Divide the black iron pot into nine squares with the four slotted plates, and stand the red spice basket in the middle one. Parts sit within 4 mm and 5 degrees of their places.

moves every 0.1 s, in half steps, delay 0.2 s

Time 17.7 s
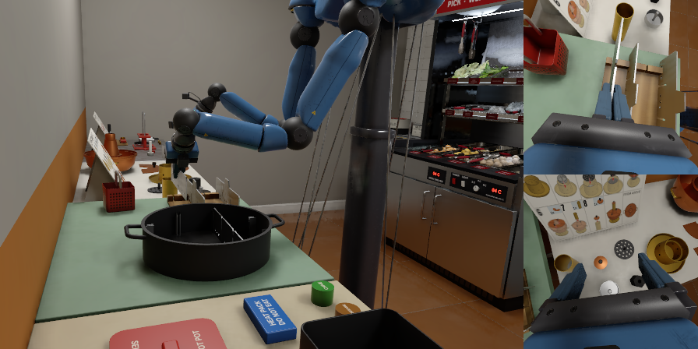C512 R418553673439579505481479596094e526541663 L435571572478579557593500536007e526532552

L528488397
L530494397
L530496397
L529496396
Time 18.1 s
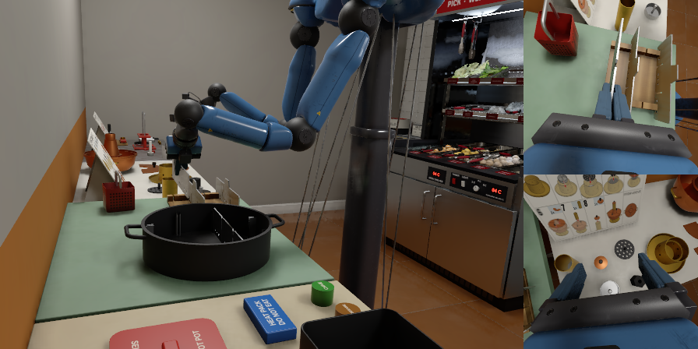C512 R418554672439579505481479596094e526541663 L440565552478579558593500536007e527532544

L530498397
L530498397
L529500399
L528500397
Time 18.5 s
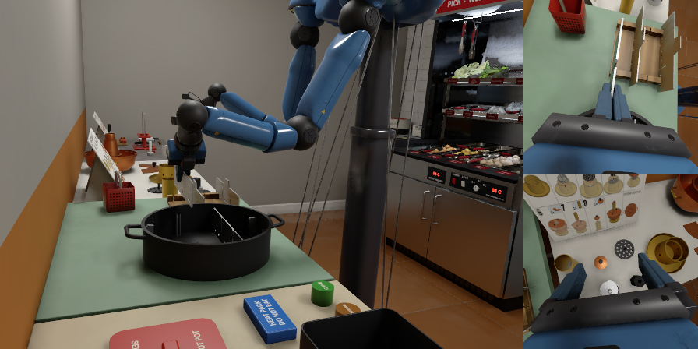C512 R418554673439579505481479596094e526541663 L446565529478579558593500536007e527530535

L529500399
L529502403
L526504411
L520504429
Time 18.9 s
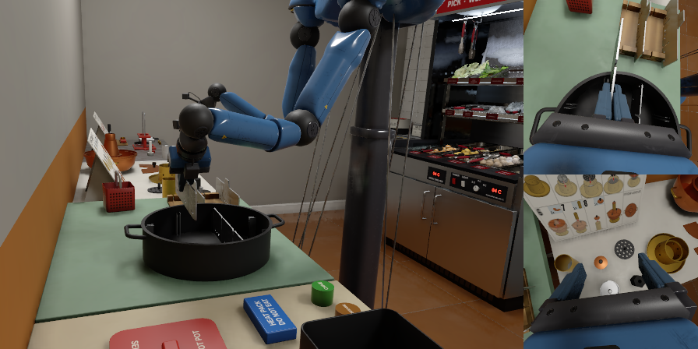C512 R418554673439579505481479596094e526541663 L452566506478578558593500535007e525525524

L515504450
L509504472
hold
hold
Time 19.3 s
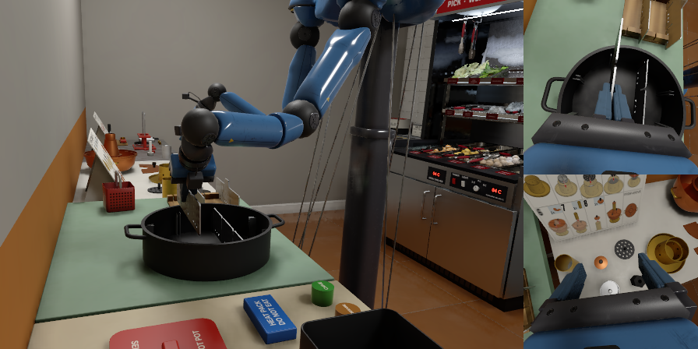C512 R418553672439579505481479596094e526541663 L457568489478579558594499535007e524518514

L502496501
hold
hold
L500500500500498503500
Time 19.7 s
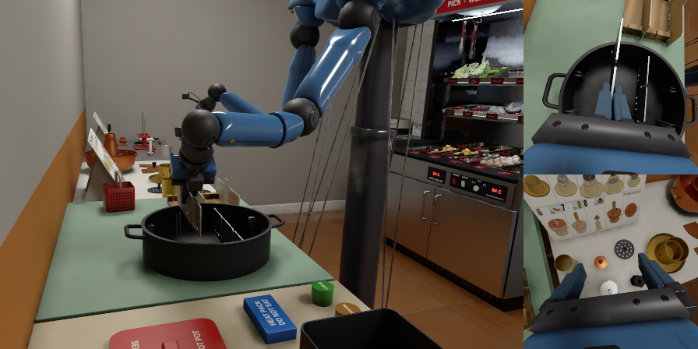C512 R418554673439579505481479596094e526541663 L457568488478579558593500536007e524518513

L502506501
L502512501
L502518501
L500524500
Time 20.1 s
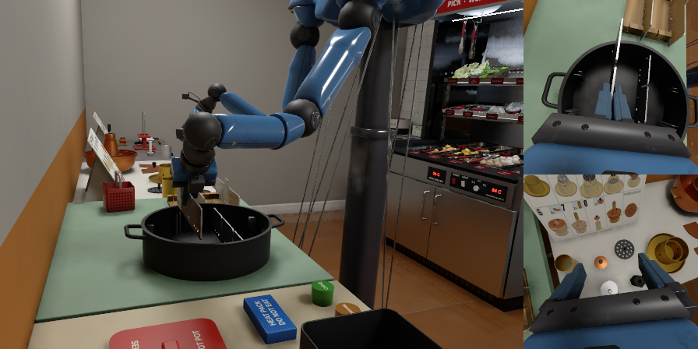C512 R418554672439579505481479596094e526541663 L457569488477578558593501536007e525518513

L500530500
L500536500
L502540501
L503542500
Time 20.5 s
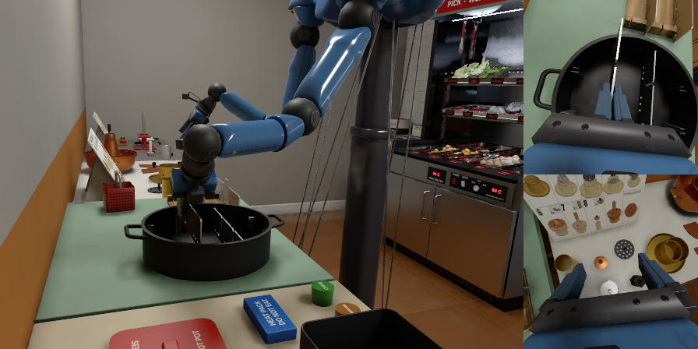C512 R418554673439579505481479596094e526541663 L457576488477578558593500536007e524518513

L501540498
L500534500
L500528500
L502520501
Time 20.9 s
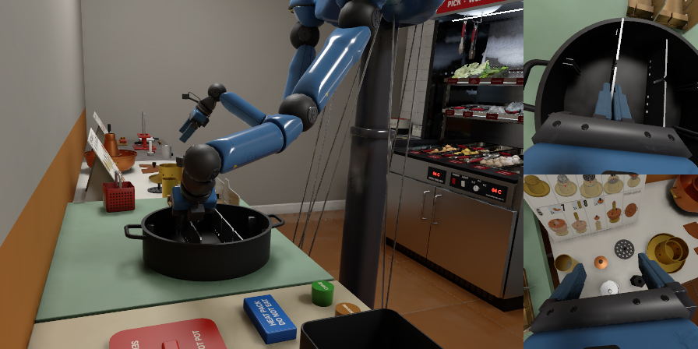C512 R418554673439579505481479596094e526541663 L457586488477578558593500536007e522515511

L503512500
L501504498
hold
hold
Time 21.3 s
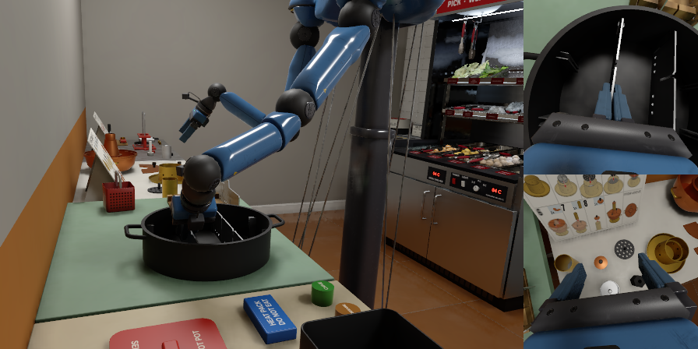C512 R418554673439579505481479596094e526541663 L457590488477578558593501536007e520512509

hold
L500502500500500500525
hold
hold
hold
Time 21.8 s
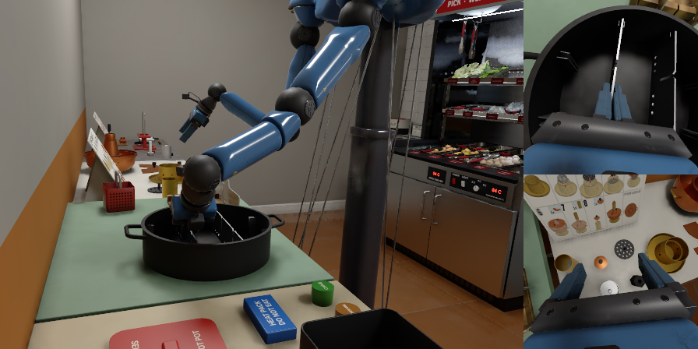C512 R418554673439579505481479596094e526541663 L457590488477578558593501536007e520511508

hold
hold
L502498501
hold
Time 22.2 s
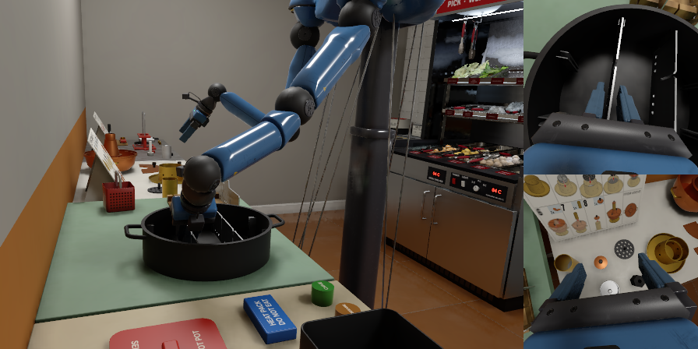C512 R418554673439579505481479596094e526541663 L457591488477578558593501536032e520511508

L500488500
L500470500
L498456506
L498446513
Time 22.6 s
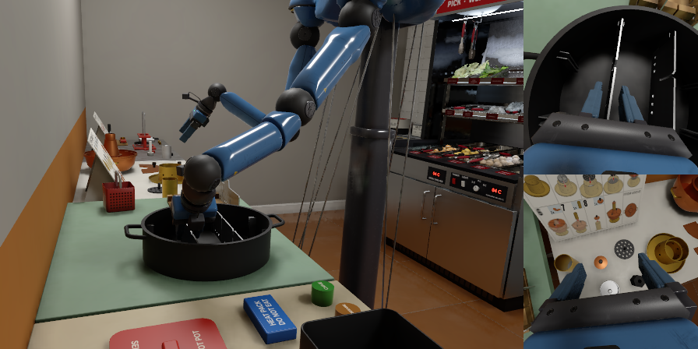C512 R418554673439579505481479596094e526541663 L457589488477578558593501536032e520512509

L496450534498500499500
L494466561498500496500
L491480586498502496500
L487486598497502498500
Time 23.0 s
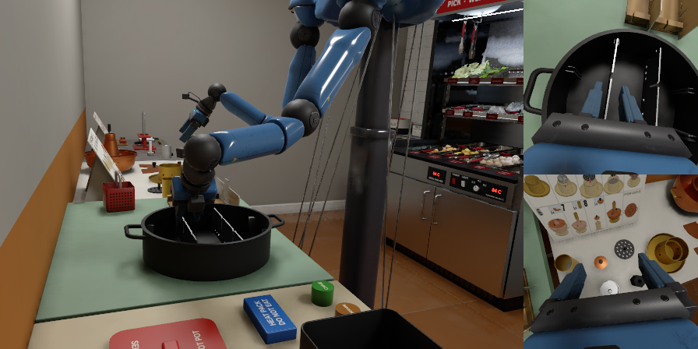C512 R418553672439579505481479596094e526541663 L457579492477579557593501536032e525520515

L487488603497500498500
L487490603497500498500
L487490603
L487492603500500500500
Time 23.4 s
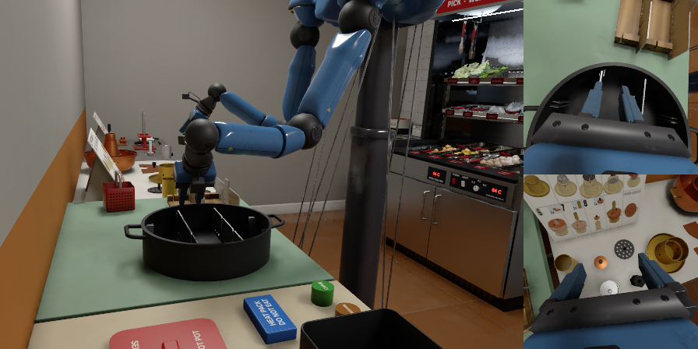C512 R418554673439579505481479596094e526541663 L454575512479581554593500536032e529529530

L487494603
L487494603
L486492605
L486492605500500503500
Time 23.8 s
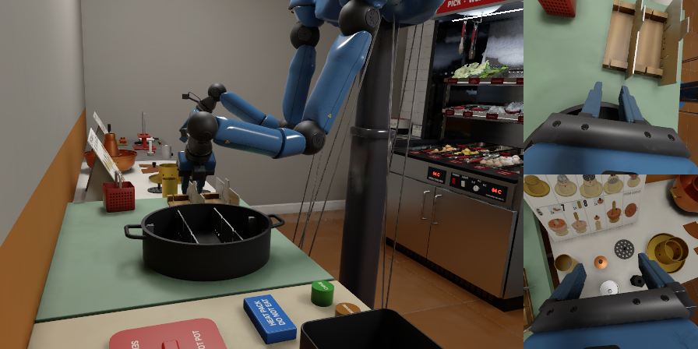C512 R418554673439579505481479596094e526541663 L452574535480582553593500536032e534534541

L486494605
L487496603503500502500
L487496598506500502500
L489498590
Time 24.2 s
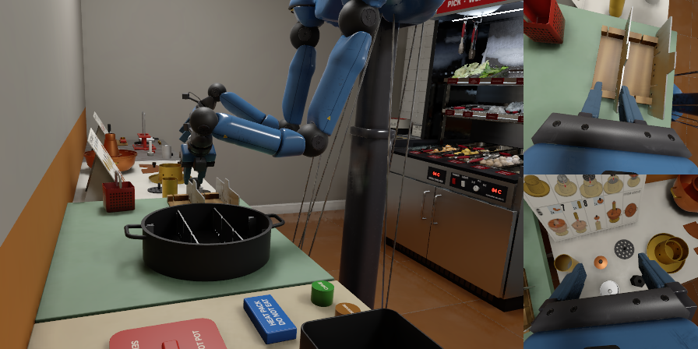C512 R418554673439579505481479596094e526541663 L449572559479582553593500536032e537537550

L491500572504502501500
L493502551
L495502528502500501500
L498502510
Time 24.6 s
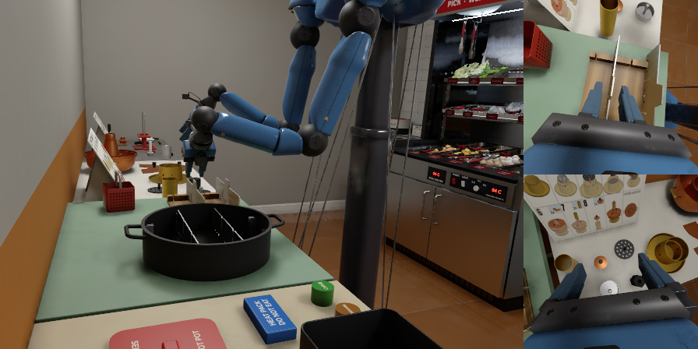C512 R418554673439579505481479596094e526541663 L447572579479580556594500535032e537537555

hold
hold
hold
L500514500
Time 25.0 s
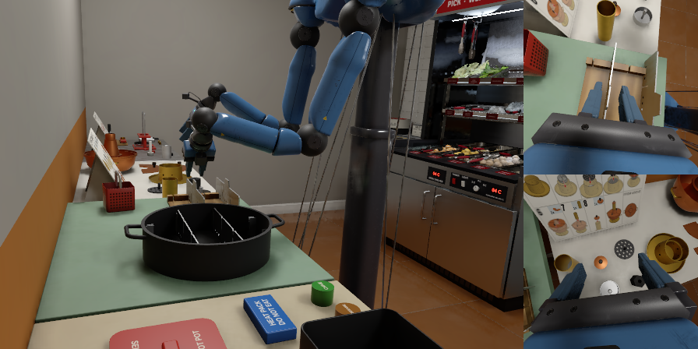C512 R418554673439579505481479596094e526541663 L446572583479580556593500536032e537537556

L500530500
L500544500
L501550498
L501540498
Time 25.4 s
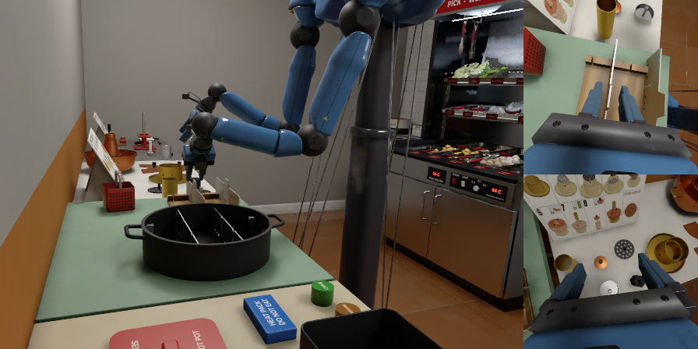C512 R418554673439579505481479596094e526541663 L446577583479580556594500535032e538537556

L500526500
L500514500
hold
hold
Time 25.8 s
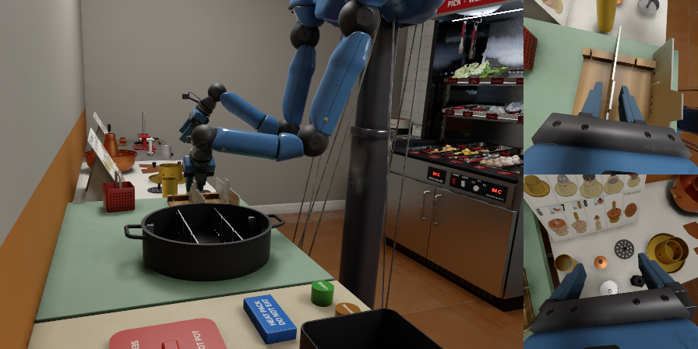C512 R418554673439579505481479596094e526541663 L446585582479580556593500535032e538537556

hold
L502498501500500500468
hold
L500500500
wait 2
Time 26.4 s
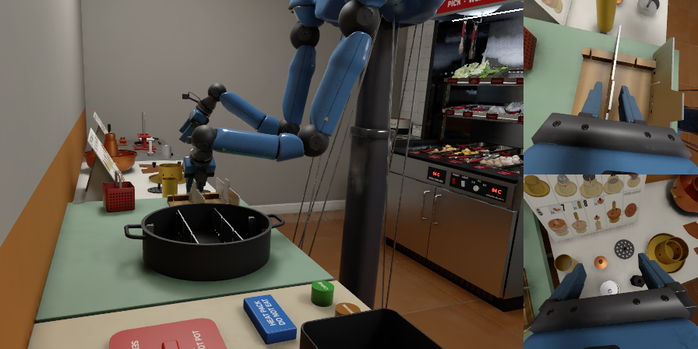C512 R418554673439579505481479596094e526541663 L446585583479580556593500535029e538538556

hold
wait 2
L500488500
L500468500
L500442497
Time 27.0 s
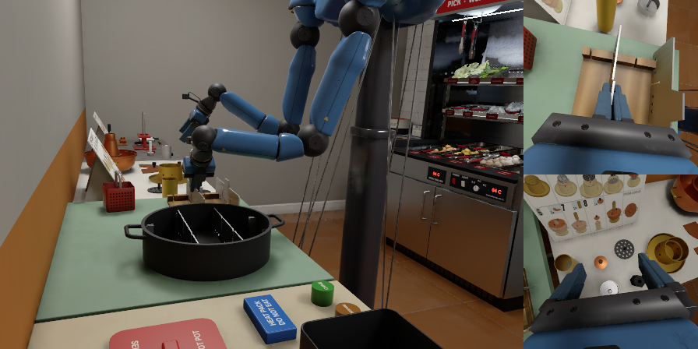C512 R418554673439579505481479596094e526541663 L446585582479580556594500535007e538537556

L502422494502498501500
L505420479502490501500
L511438456500480500500
L516456438500472500500
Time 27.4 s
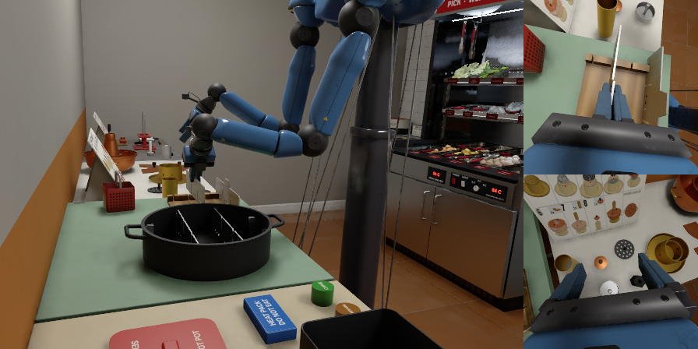C512 R418554673439579505481479596094e526541663 L446574582478580556593500536007e538537556

L520464426500468500500
L520472419502464501500
L521482417502464501500
L521490417500464500500
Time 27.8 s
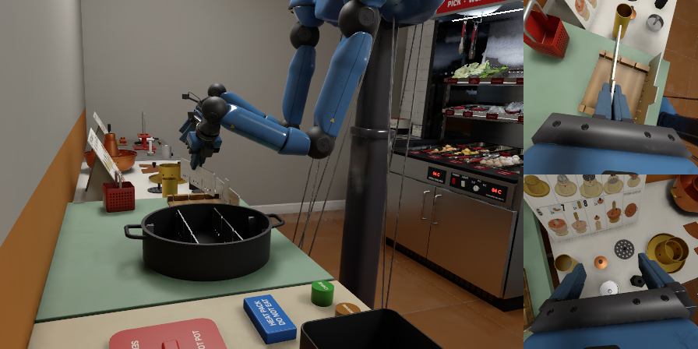C512 R418554673439579505481479596094e526541663 L449563569468580550584500554007e544539554

L520494416498462499500
L520496416500462500500
L522496416500464500500
L522498416500464500500
